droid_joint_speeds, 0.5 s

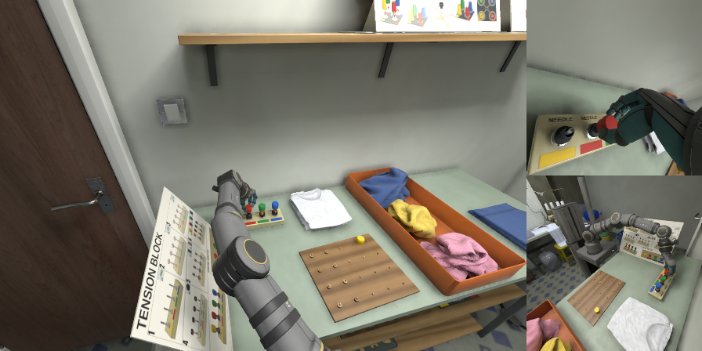R joints -32 66 -56 51 22 56 50, 674 17 893, 0 0 -100, 67 -75 0, 24, tips 13 21 105, 21 57 105, 5 58 105. Torso joints 491. Base. Camera 26 136 1482, 80 -22 -56, -27 -96 0

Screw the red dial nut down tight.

[0.92, -0.46, 1.30, 0.21, 0.42, -0.36, -2.60, 0.66, -0.001, -0.005, 0.001, 0.000, 0.006, 0.000, 0.000, 0.002, 0.000, -0.001, 0.000, 0.000, 0.000]
